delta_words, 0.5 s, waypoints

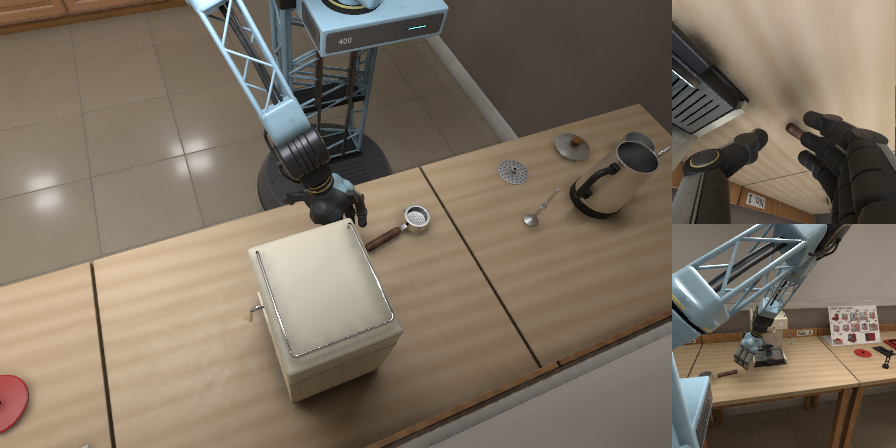R 80 865 489, 38 92 -9, 23 0 97, 43, tips 0 -34 176, 30 34 178, 0 32 178, -30 32 178. Base. Camera 958, 5 86 51, 100 -6 0

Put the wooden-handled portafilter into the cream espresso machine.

R right 81 down 7 away 27 tipnear 1 ccw 34 tipleft 16 open 1t500500501i500498500m500499500r500499500 B500500500
